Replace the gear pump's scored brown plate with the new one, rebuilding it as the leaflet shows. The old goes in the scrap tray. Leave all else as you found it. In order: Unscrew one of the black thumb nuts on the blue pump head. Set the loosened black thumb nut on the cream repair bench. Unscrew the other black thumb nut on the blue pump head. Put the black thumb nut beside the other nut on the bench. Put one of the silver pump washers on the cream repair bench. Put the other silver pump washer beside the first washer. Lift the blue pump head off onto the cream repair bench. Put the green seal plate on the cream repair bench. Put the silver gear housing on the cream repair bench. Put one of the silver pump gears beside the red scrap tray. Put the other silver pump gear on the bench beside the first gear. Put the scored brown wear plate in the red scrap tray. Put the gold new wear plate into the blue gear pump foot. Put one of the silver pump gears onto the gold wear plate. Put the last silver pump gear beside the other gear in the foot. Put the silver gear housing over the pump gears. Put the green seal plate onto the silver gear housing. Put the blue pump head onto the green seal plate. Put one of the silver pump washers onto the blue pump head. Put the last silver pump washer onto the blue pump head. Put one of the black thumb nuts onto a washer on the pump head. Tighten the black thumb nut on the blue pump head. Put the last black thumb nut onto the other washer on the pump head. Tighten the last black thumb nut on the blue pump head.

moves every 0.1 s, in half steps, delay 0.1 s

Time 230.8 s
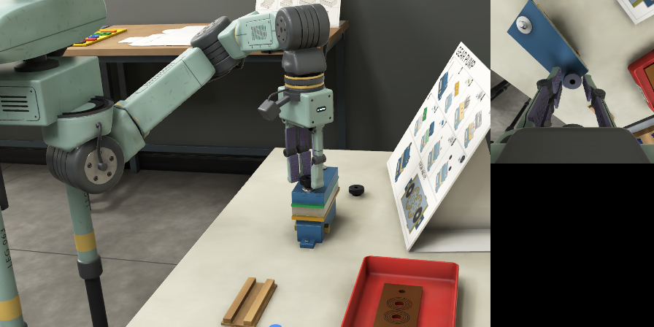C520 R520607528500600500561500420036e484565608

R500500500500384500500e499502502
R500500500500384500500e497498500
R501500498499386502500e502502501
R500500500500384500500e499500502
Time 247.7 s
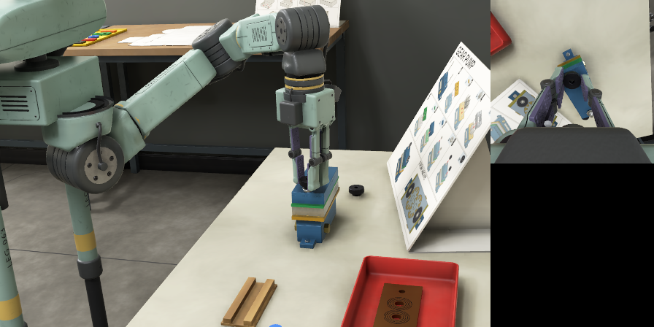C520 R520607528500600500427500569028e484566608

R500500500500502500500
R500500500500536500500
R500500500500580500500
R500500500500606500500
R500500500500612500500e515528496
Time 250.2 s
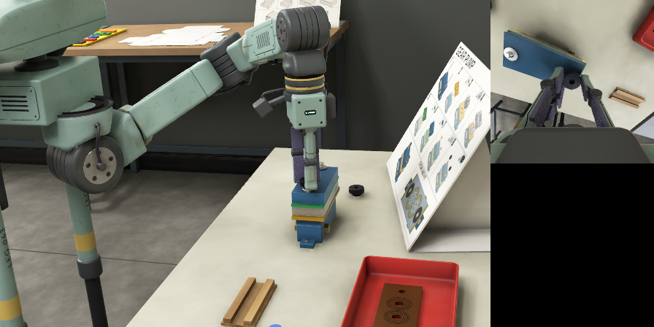C520 R520607528500600500504500400028e488573608

hold
hold
R500500500501502498514
hold
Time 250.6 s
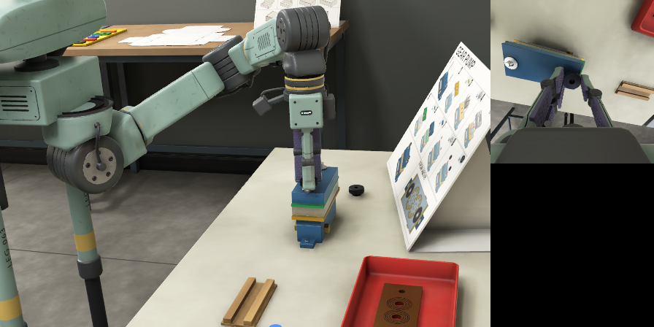C520 R520607528500600499495499400028e489575608

R502500501500500500500
hold
R500500500
hold
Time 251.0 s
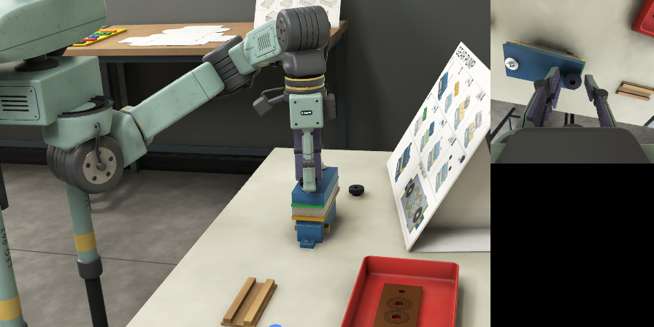C520 R520607528500600500495500400042e489575608

R500492500500498500500
R500470500500492500500
R506456512500474500500
R521456538500442500500
R538468566500416500500e458460526
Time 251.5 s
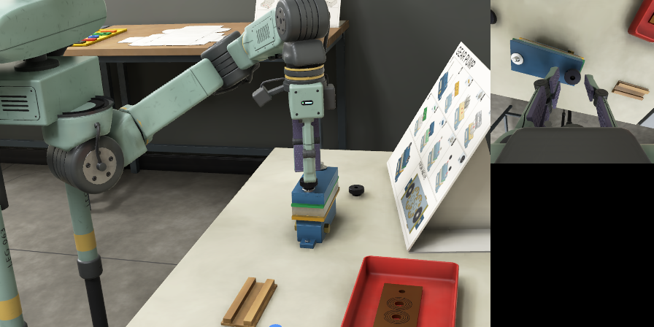C520 R521602529500600500503500400042e488571607

R546484582500406500500e453466533
R548496586500404500500e456476532
R550500590500404500500e459480529
R550500590500404500500
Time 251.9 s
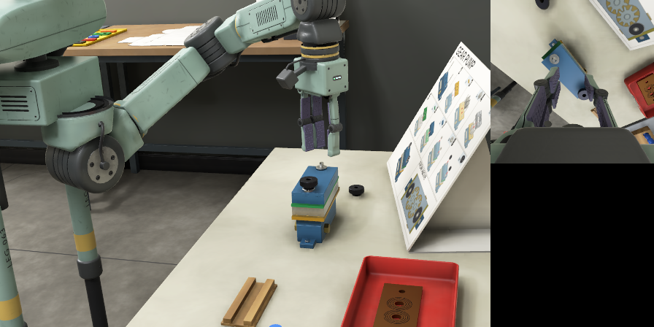C520 R530598544500600500563500422042e479565614

R552500591500402500500
R550506587500404500500
R548520583501406498500e488508516
R541540573503408500500e497526520
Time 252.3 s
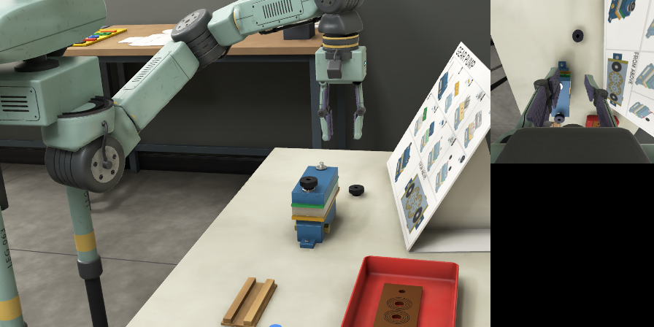C520 R540598563500600499598500481042e473562618

R527562550500412500500
R517580530500412500500
R508586513501416498500e494522518
R502582504501428498500e503542520
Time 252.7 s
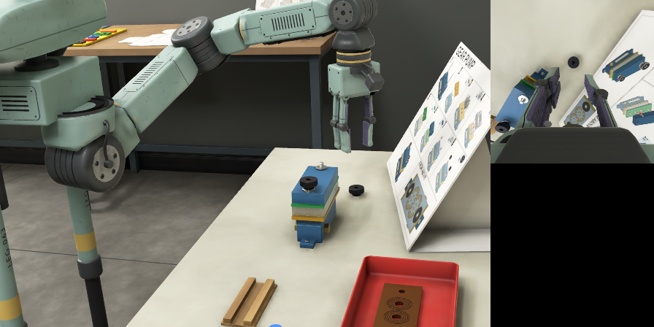C520 R547610574500600499589501545042e472566622

R500570500500458500500e507544518
R498548499
R498522499
hold
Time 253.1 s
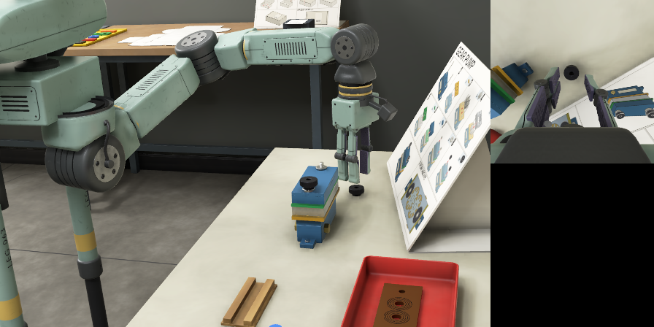C520 R547625575500600500569500572042e473574625

hold
R502510501
R502524501
R500530500
